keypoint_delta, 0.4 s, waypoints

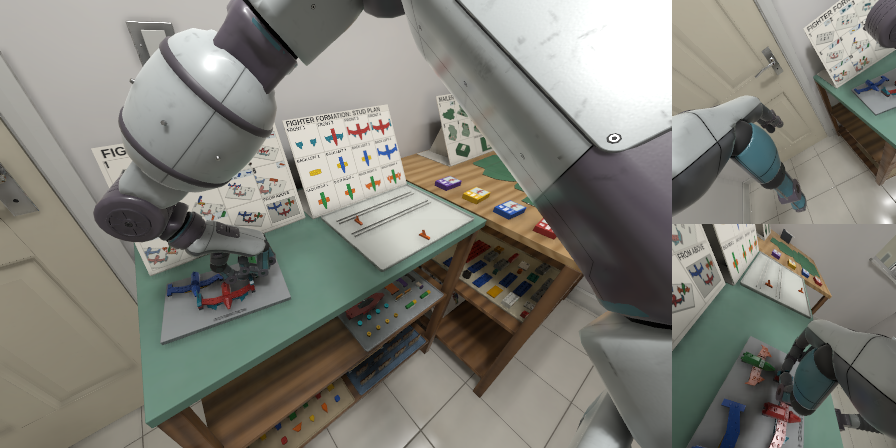R -184 415 375, 0 100 1, 95 0 32, 0, tips 24 47 133, 28 69 136, 9 56 79. L -489 206 24, 0 100 0, 55 0 -83, 119, tips 22 14 152, 30 -130 154, 6 -130 154. Base. Head -34 36. Camera 449, 0 58 81, 100 0 0

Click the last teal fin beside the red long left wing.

R499505501502500493503500493t501505498i501496498m500499501 L500500500 B500500500 E501500
